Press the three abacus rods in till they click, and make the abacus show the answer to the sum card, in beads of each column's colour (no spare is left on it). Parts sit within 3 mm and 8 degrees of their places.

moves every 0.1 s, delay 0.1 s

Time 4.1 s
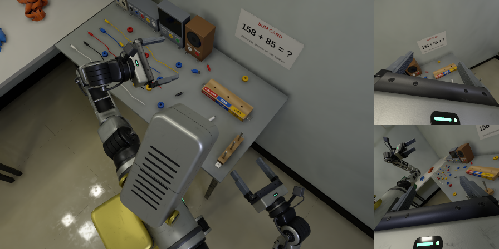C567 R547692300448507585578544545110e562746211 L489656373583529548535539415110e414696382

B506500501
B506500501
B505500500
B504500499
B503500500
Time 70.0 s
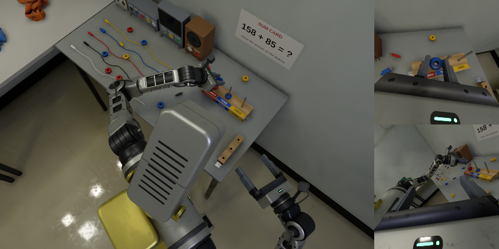C567 R550692302448507585578544545110e566746213 L544737405570565531541500409031e441728383

L523504492501503499500
L512504496
hold
hold
hold
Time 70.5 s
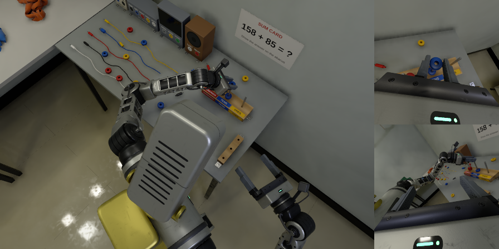C567 R550692302448507585578544545110e566746213 L552738402571564529537500407031e447730383

hold
L500505500
L500512499
L500521499
L499528500
L499533500
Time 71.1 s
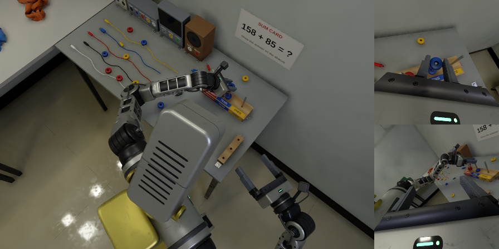C567 R550692302448507585578544545110e566746213 L552745402571564529537500407031e445733381

L500534500
L500528500
L500518500500500500519
L500508500
hold
